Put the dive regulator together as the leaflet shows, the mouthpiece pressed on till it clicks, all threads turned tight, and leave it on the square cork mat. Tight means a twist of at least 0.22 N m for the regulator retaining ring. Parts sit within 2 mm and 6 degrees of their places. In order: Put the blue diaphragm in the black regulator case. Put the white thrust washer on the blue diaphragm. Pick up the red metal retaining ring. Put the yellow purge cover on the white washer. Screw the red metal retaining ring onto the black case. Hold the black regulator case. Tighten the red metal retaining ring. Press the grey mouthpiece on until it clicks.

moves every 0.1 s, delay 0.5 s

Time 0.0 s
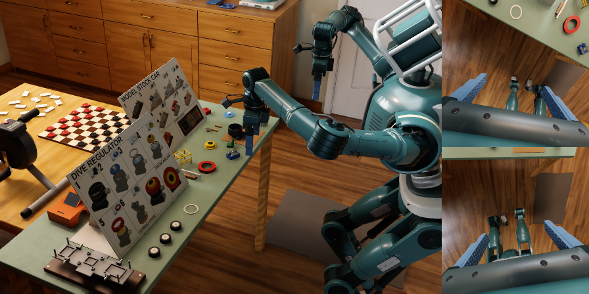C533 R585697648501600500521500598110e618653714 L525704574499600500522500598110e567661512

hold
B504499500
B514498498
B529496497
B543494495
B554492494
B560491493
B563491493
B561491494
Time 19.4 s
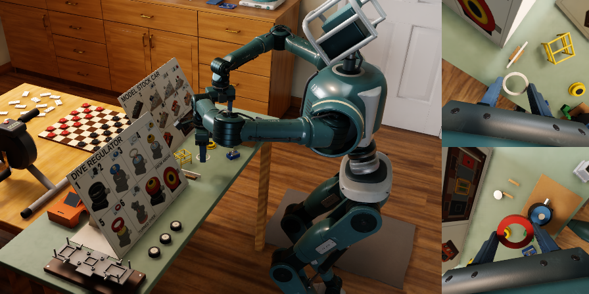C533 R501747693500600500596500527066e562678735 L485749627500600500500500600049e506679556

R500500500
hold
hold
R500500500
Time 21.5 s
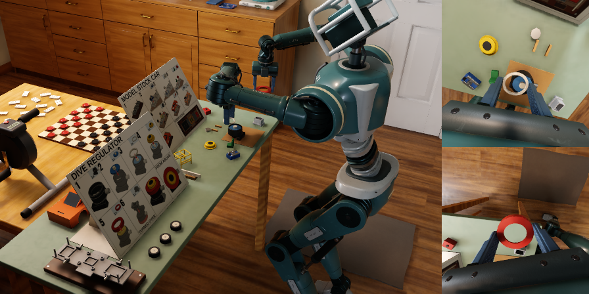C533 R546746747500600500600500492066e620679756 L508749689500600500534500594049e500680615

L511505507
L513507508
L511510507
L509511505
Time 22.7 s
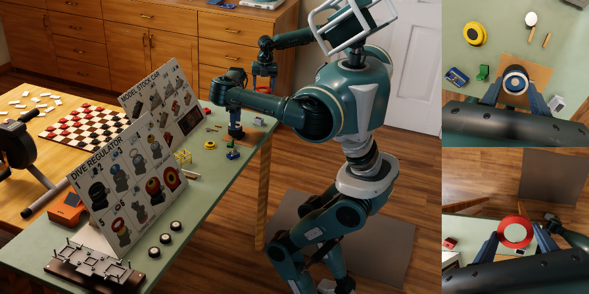C533 R546746747500600500600500492066e620679756 L514757692500600500534500594049e502684620

L500500500500500500510
L500500500500500500507
hold
hold
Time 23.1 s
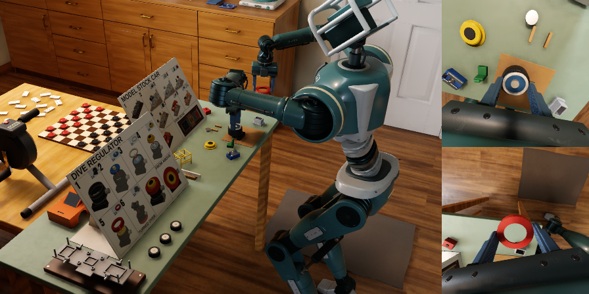C533 R546746747500600500600500492066e620679756 L514758692500600500534500594049e502685620

L500498500
L500489500
L498478498
L488474492
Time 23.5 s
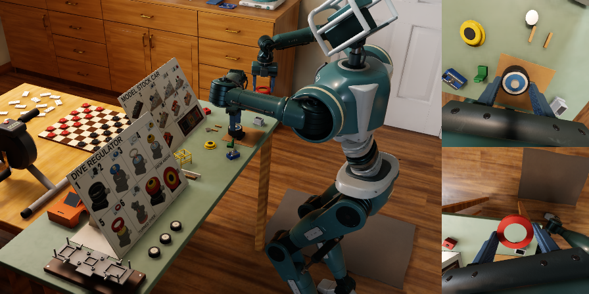C533 R546746747500600500600500492066e620679756 L514758692500600500534500594056e502685620

L478479484
L468490477
L463500473
L462506472
L464507474
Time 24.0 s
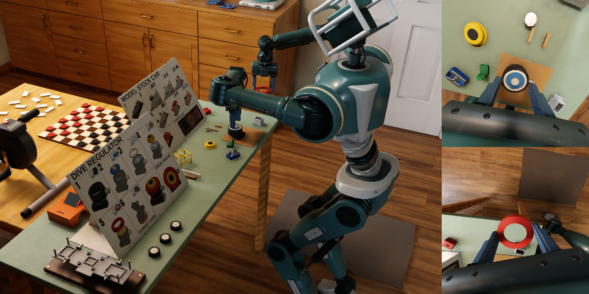C533 R546746747500600500600500492066e620679756 L514752692500600500534500594056e501681618

L471505479
L479503485
L489502492
hold
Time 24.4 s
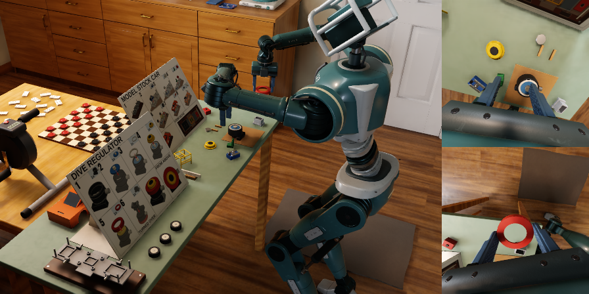C533 R546746747500600500600500492066e620679756 L500749682500600500534500594056e497680606

hold
hold
L500511500e500503502
L499524499e500509503
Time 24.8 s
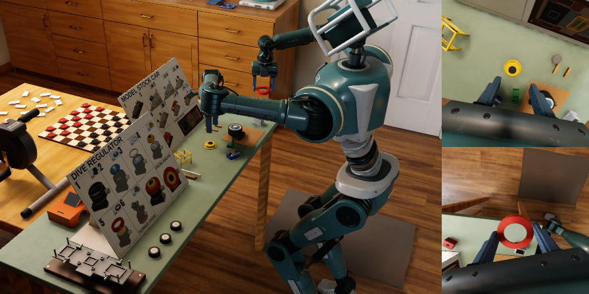C533 R546746747500600500600500492066e620679756 L490751674500600500534500594056e495682600

L499533499e500514503
L500534499e500515504
L500526500
L500519500
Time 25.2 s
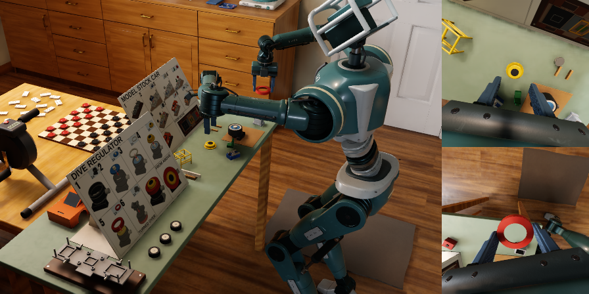C533 R546746747500600500600500492066e620679756 L489752674500600500534500594056e495682600

L500511500
L501509500
L500505500
hold
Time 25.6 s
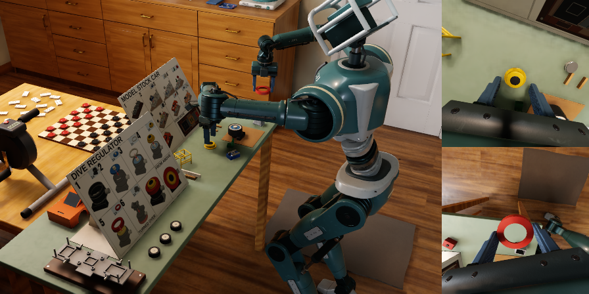C533 R546747747500600500600500492066e620679756 L489765673500600500534500594056e496688602

hold
L500500500
L500500500500500500477
hold
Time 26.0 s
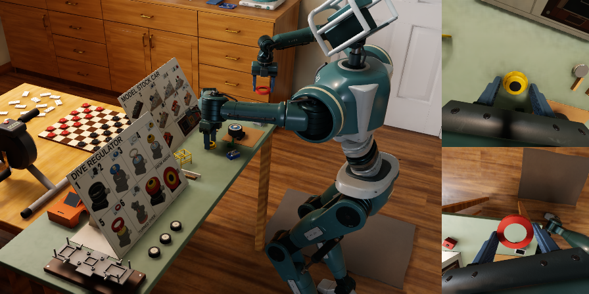C533 R546746747500600500600500492066e620679756 L489769674500600500534500594056e496690602

hold
hold
hold
hold
L500497500500500500492
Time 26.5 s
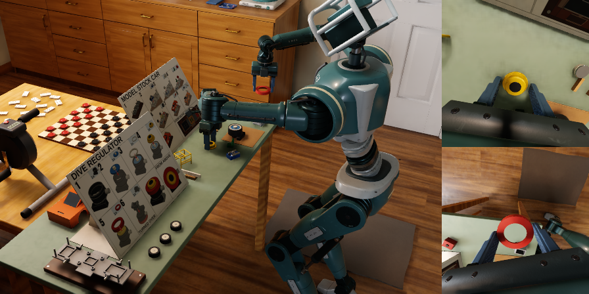C533 R546746747500600500600500492066e620679756 L489769673500600500534500594046e496690602

L500485500
L500471501
L501459502
L504456504
L513463515
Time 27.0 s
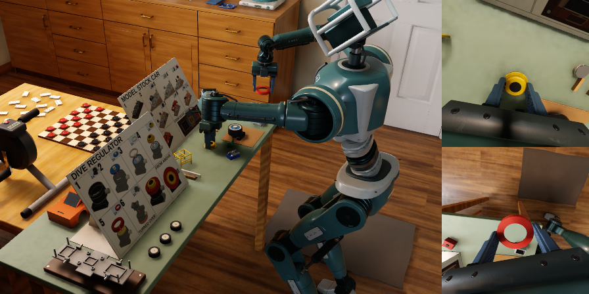C533 R546746747500600500600500492066e620679756 L489769673500600500534500594039e496690602

L524476527
L533491537
L535502540
L530506534
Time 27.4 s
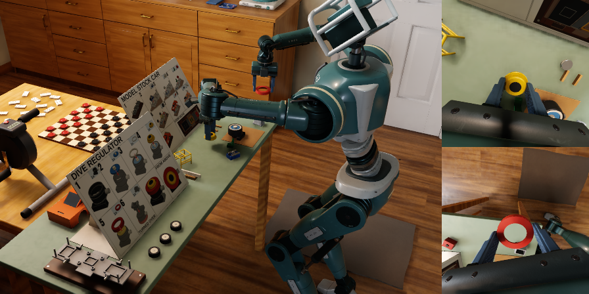C533 R546746747500600500600500492066e620679756 L489754674500600500534500594039e495683600

L522505525
L512503513
hold
hold
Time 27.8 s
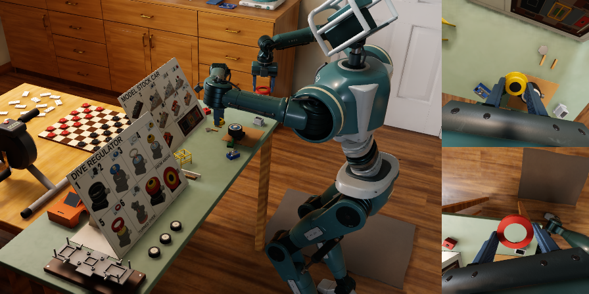C533 R546746747500600500600500492066e620679756 L501748688500600499534500594039e499681614

hold
hold
L504500499e500497499
L508501498e500496499
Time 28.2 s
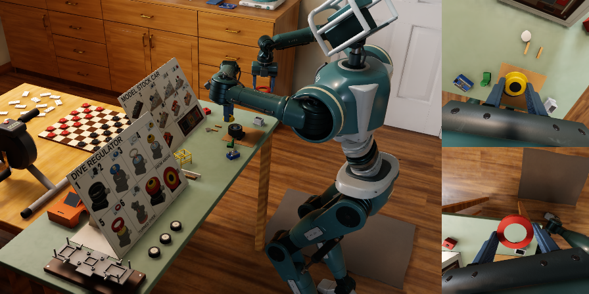C533 R546746747500600500600500492066e620679756 L507750695500600500534500594039e502682620

L511503496e500496500
L513505496e499501498
L512507496e499503498
L510508497e500504501
L506509498e500503500
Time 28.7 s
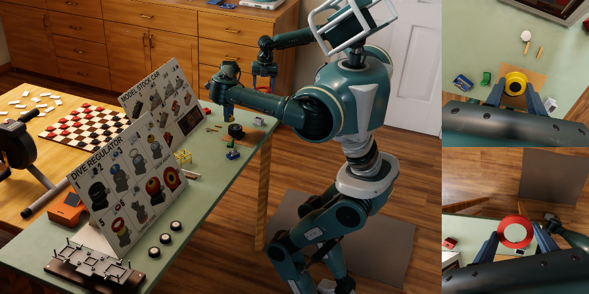C533 R546746747500600500600500492066e620679756 L508750694500600500534500594039e502681620

L503508499
L501507499
L500506500
L500506500
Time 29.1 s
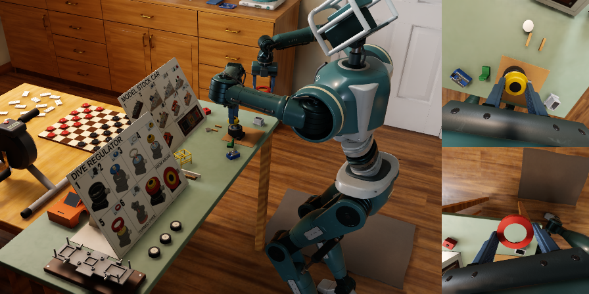C533 R546746747500600500600500492066e620679756 L513752693500600500534500594039e502682620

L500506500
hold
L500501500
hold
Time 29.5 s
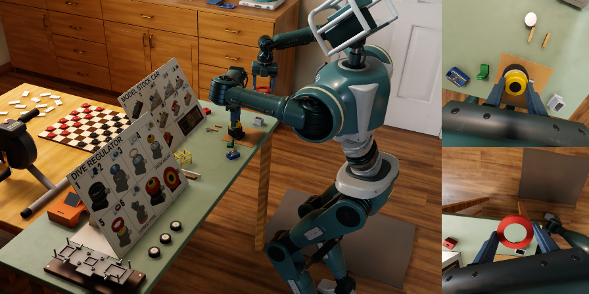C533 R546746747500600500600500492066e620679756 L514756692500600500534500594039e502683620

hold
L500500500500500500531
hold
hold
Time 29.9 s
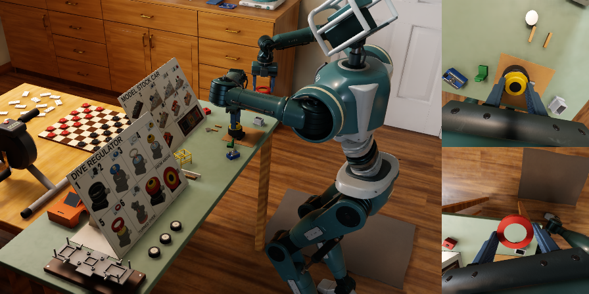C533 R546746747500600500600500492066e620679756 L514757692500600500534500594039e502684620

hold
hold
hold
L500494500501500501500
L499485500501500504500
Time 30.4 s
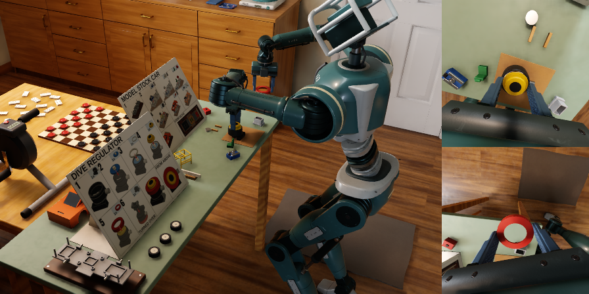C533 R546746747500600500600500492066e620679756 L514757692500600500534500594057e502684620

L499479500503501508500
L501481499505502514500
R497500496500496500500 L503486498507502517500
R493501489500489500500 L506489497507502518500
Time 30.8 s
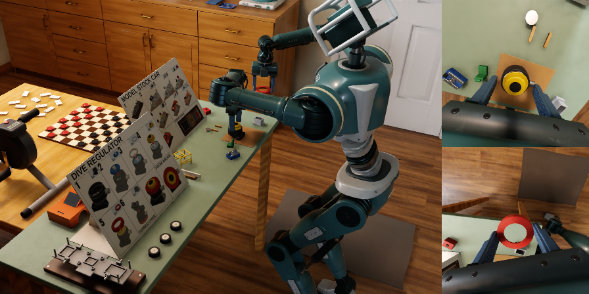C533 R546746747500600500600500492066e620679756 L514757692500600500534500594070e502684620

R487502480500484500500 L509492495507502518500
R482503473500482500500 L512496494508502518500
R479504469500482500500 L513499493508502518500
R478504467500482500500 L513499493508502518500
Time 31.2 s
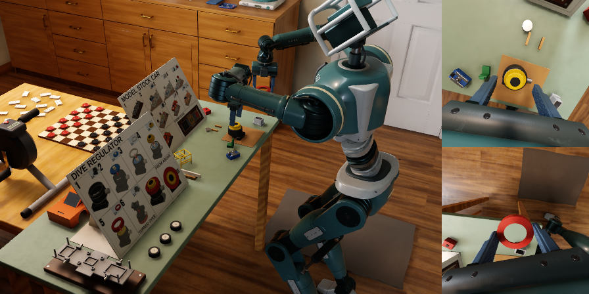C533 R546746747500600500600500493066e620679756 L514750692485599506536500593070e502676619

R478504466500482500500 L513499494508502518500
R477503466500482500500 L513501494508502518500
R477503467500482501500 L512503494508502518500
R478504467500482501500 L511504494508502518500
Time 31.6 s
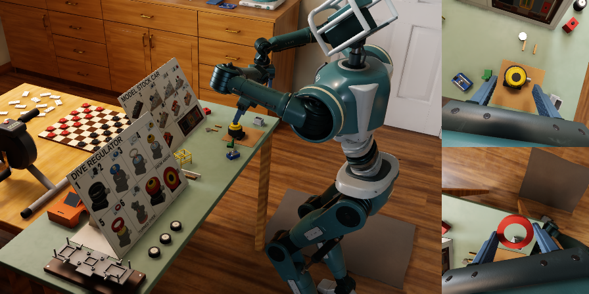C533 R540747738500600500599500515066e611680753 L518747690460590517538500592070e504670621

R478504466500482500500e472501483 L510510495507501516500
R477504466500482500500e472500481 L509520495505501511500
R478503468500482500500 L506527497502500506500
R480503470500482500500 L501529499
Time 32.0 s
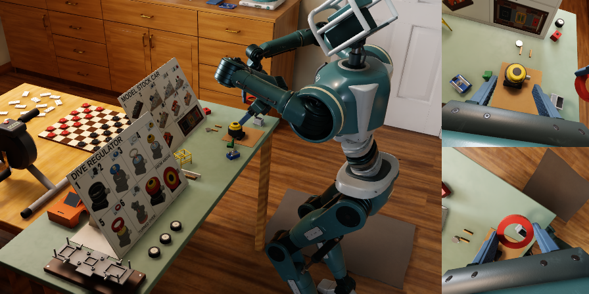C533 R531749723500600500592500540066e600681748 L524747688439574528541500591070e510669630

R484502475500482500500 L498522501
R488503481500482500500
R492502488500486501500
R496500495500493501500 L500500500
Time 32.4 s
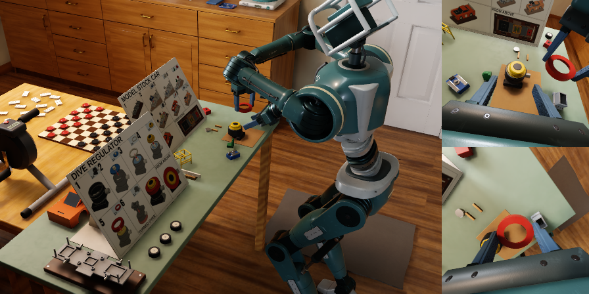C533 R522751709500600500578500562066e588682740 L528753686427558535543500590070e516676639

R499499499
hold
hold
R500501496 L493505505500499500500
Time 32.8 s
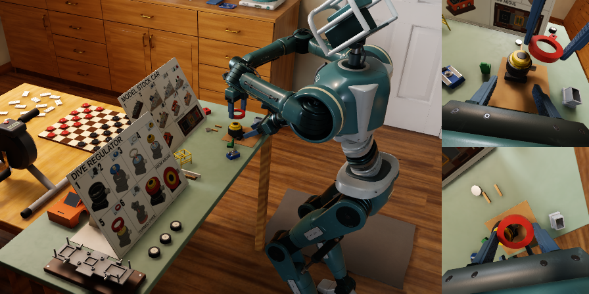C533 R516752700500600500559500580066e581683734 L528760686426557535543501590070e517680641

R500501491 L487510509500498500500
R499503486 L485512509
R499503484 L487510507
R499504485 L488509506
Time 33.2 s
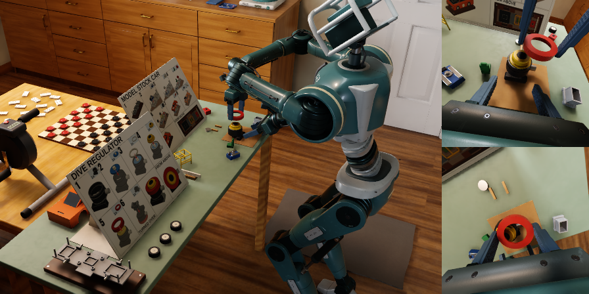C533 R516752699499600500557500582066e581683734 L528760686426557535543501590070e517680641

R499505488 L489509505
R500505493 L493506503
R500505497 L497502501
R500504498
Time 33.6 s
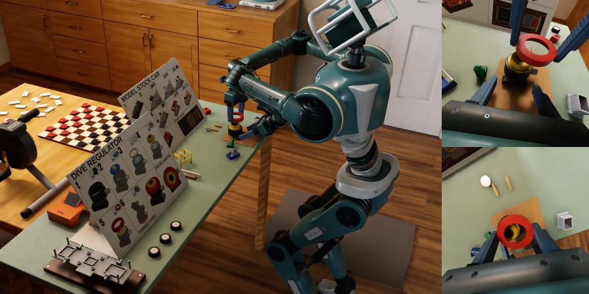C533 R515753694499600500557500582066e579684732 L522764689425557533541501591070e516682640

R500503499
R500504500
R500506500
R500507500
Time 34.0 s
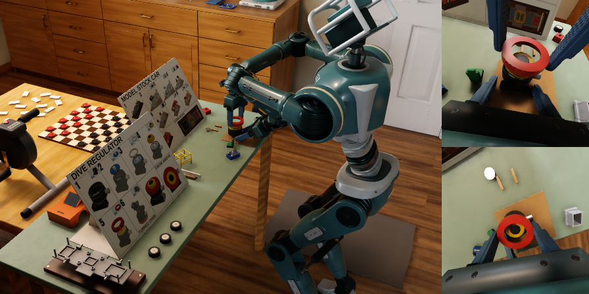C533 R515755691499600500557500582066e578685731 L519767691425557533541501591070e516684640

R500507500
R500507500
R500507500
hold
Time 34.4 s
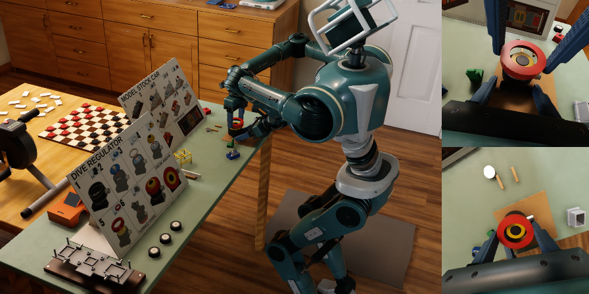C533 R515757690499600500557500582066e578686730 L519767691425557533541501591070e516684640

hold
hold
hold
L500500500500500500475
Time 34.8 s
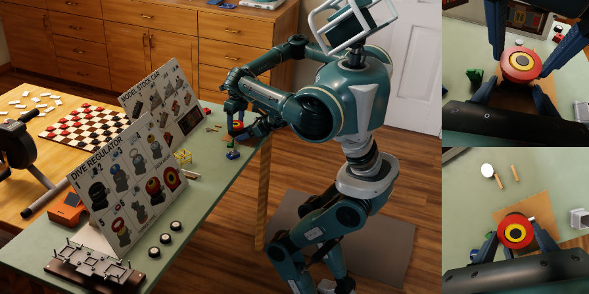C533 R515759690499600500557500582066e577687730 L519767691425557533541501591070e516684640

hold
hold
hold
hold
R500501500
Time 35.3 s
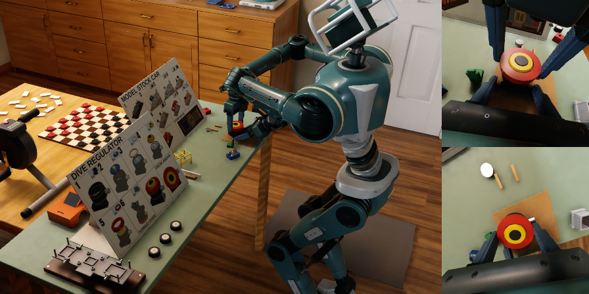C533 R515760690499600500557501582066e578687730 L519767691425557533541501591068e516684640

R500501500500511499500
R500501500500532500500
R500501500500549500500
R500501500500555500500
R500501500499556500500e499498500
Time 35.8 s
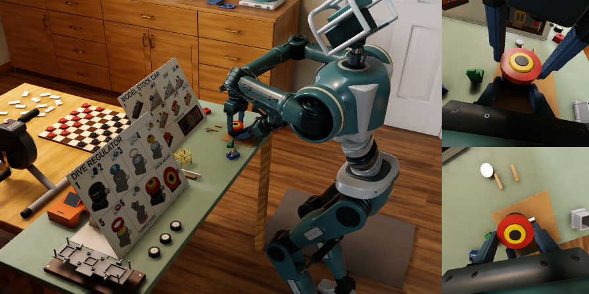C533 R515760690499600500557500582066e578687730 L519767691425557533541501591055e516684640

R500501500499556500500
R500501500500556500500
R500501500500556500500
R500501500500556500500
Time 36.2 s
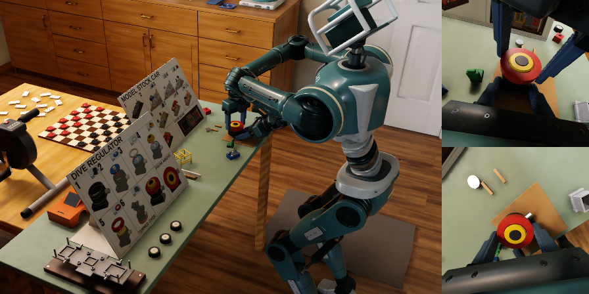C533 R515760690500600500589500546066e577687730 L519767691425557533541501591055e516684640

R500501500499556501500
R500501500500556501500e499496499
R500501500500556500500
R500501500500556500500
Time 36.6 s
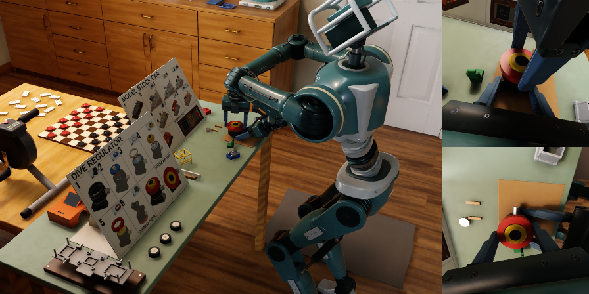C533 R515760690500600501595500468066e577687730 L519767691425557533541501591055e516684640

R500501500500556501500
R500501500500556501500
R500501500499555500500
R500501500499555500500e498496498
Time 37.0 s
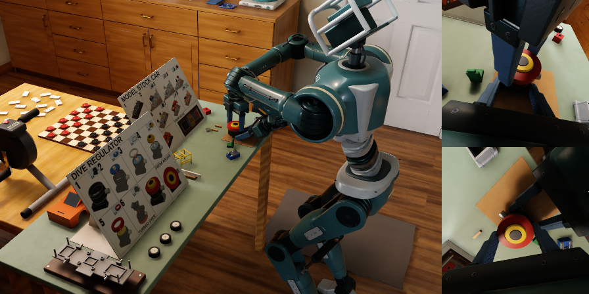C533 R515760690500600500543500410066e577685729 L519767691425557533541501591055e516683640

R500501500499556500500
R500501499499556501500
R500501499499556501500
R500501499499556501500
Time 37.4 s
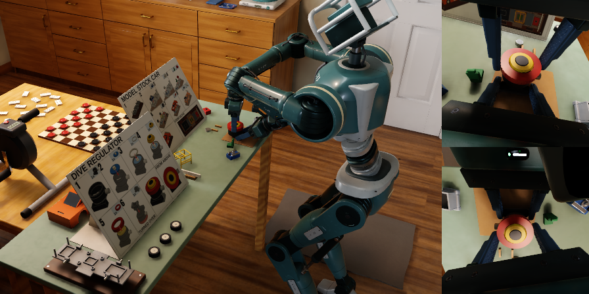C533 R515760690500600501466501406066e577685729 L519767691425557533541501591055e516683640

R500501499499556501500
R500501499500556501500
R500501499500555501500
R499501499500543501500
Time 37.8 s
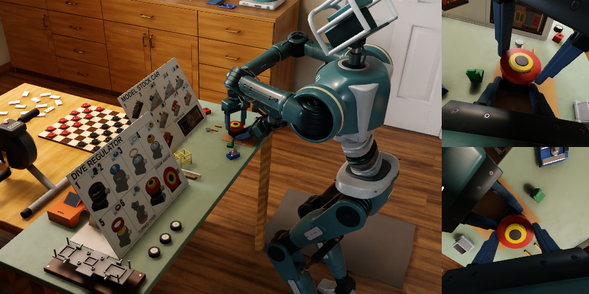C533 R515760691501600500409501459066e576683729 L519767691425557533541501591055e516684640

R499501500500523501500
hold
hold
hold
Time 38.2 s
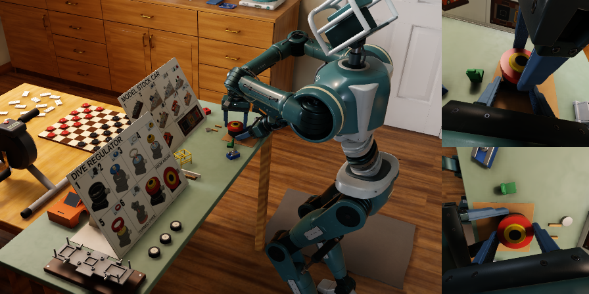C533 R515760690501600500407501537066e576682729 L519767691425557533541501591055e516684640

R499501500500499501510
R500501500500499501509
R500500500
hold
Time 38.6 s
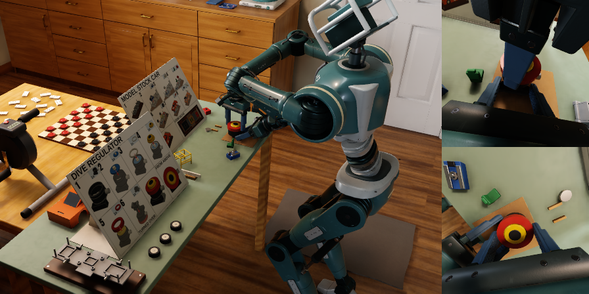C533 R515760690501600500422501563066e576682729 L519767691425557533541501591055e516684640

R499500500500488500500
R500500500500466500500
R500500500500449500500
R500500500501443500500e499500499
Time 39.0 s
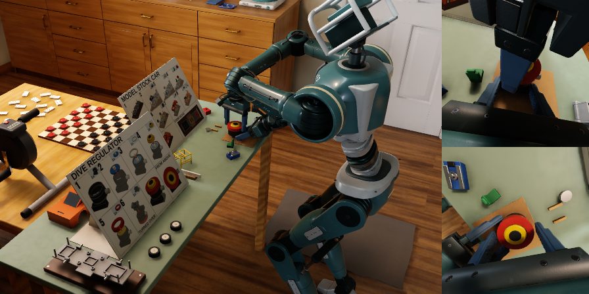C533 R515760690500600499422501562075e576682729 L519767691425557533541501591055e516683640

R500500500501442500500
R500500500500441500500
R500500500500442500500
R500500500500442500500
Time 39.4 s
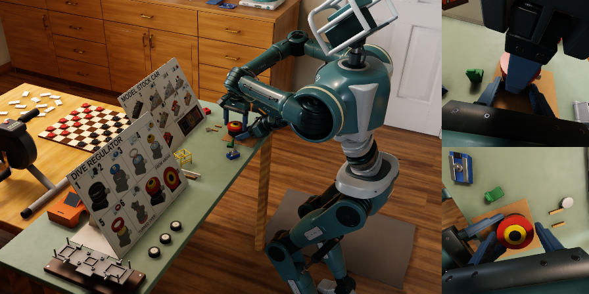C533 R515760690500600499407500535075e577683729 L519767691425557533541501591055e516683640

R500500500500442500500
R500500500500442500500
R500500500500442500500
R500500500501442500500
